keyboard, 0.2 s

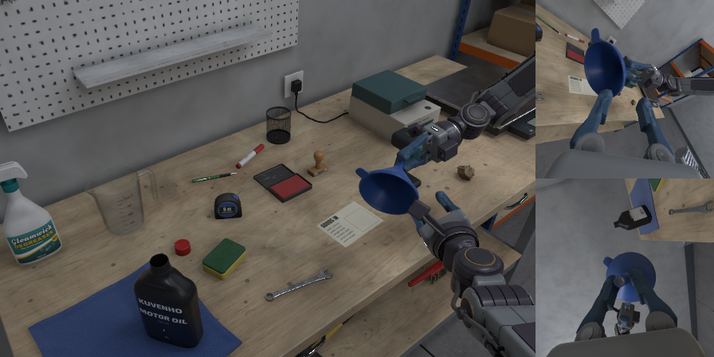R 277 551 764, -85 23 -47, 21 97 9, 15. L 276 531 599, -6 16 98, 85 -51 14, 34. Base. Camera 846, 0 62 79, 100 1 0

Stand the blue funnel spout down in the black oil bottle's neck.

R> x15 L> a1 f3 w15
